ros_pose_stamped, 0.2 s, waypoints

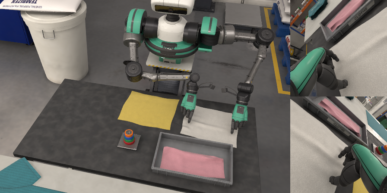R 356 183 20, 0 1 -100, 100 -5 0, 41, tips 15 9 124, 15 85 125, 7 43 74, -10 40 66, -21 39 59. L 379 416 21, 0 0 -100, -100 7 0, 41, tips 15 -8 125, 15 -85 126, 6 -44 75, -10 -40 66, -21 -39 59. Base. Camera 1528 200 1193, -72 -17 -67, -24 97 1
right_pose: {position: {x: 0.3561, y: 0.1834, z: 0.0204}, orientation: {x: -0.725, y: -0.689, z: -0.002, w: 0.004}}
right_gripper: {position: 0.0406}
right_thumb: {thumb_x: 0.0153, thumb_y: 0.0086, thumb_z: 0.1245}
right_index: {index_x: 0.0150, index_y: 0.0850, index_z: 0.1254}
right_middle: {middle_x: 0.0065, middle_y: 0.0433, middle_z: 0.0744}
right_ring: {ring_x: -0.0096, ring_y: 0.0402, ring_z: 0.0657}
right_little: {little_x: -0.0214, little_y: 0.0392, little_z: 0.0593}
left_pose: {position: {x: 0.3794, y: 0.4159, z: 0.0210}, orientation: {x: 0.683, y: -0.730, z: 0.002, w: 0.001}}
left_gripper: {position: 0.0410}
left_thumb: {thumb_x: 0.0152, thumb_y: -0.0084, thumb_z: 0.1245}
left_index: {index_x: 0.0152, index_y: -0.0850, index_z: 0.1255}
left_middle: {middle_x: 0.0063, middle_y: -0.0438, middle_z: 0.0745}
left_ring: {ring_x: -0.0096, ring_y: -0.0405, ring_z: 0.0661}
left_little: {little_x: -0.0214, little_y: -0.0390, little_z: 0.0595}
base: {forward: 0.0000, left: 0.0000, turn_left: 0.000}

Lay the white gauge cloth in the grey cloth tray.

right_pose: {position: {x: 0.3562, y: 0.1836, z: 0.0100}, orientation: {x: -0.725, y: -0.688, z: -0.002, w: 0.005}}
right_gripper: {position: 0.0402}
right_thumb: {thumb_x: 0.0154, thumb_y: 0.0088, thumb_z: 0.1244}
right_index: {index_x: 0.0151, index_y: 0.0845, index_z: 0.1253}
right_middle: {middle_x: 0.0065, middle_y: 0.0432, middle_z: 0.0743}
right_ring: {ring_x: -0.0096, ring_y: 0.0402, ring_z: 0.0655}
right_little: {little_x: -0.0214, little_y: 0.0392, little_z: 0.0594}
left_pose: {position: {x: 0.3795, y: 0.4150, z: 0.0106}, orientation: {x: 0.684, y: -0.730, z: 0.002, w: 0.001}}
left_gripper: {position: 0.0405}
left_thumb: {thumb_x: 0.0152, thumb_y: -0.0087, thumb_z: 0.1245}
left_index: {index_x: 0.0145, index_y: -0.0852, index_z: 0.1255}
left_middle: {middle_x: 0.0063, middle_y: -0.0436, middle_z: 0.0738}
left_ring: {ring_x: -0.0096, ring_y: -0.0406, ring_z: 0.0660}
left_little: {little_x: -0.0210, little_y: -0.0386, little_z: 0.0591}
base: {forward: 0.0000, left: -0.0001, turn_left: 0.000}
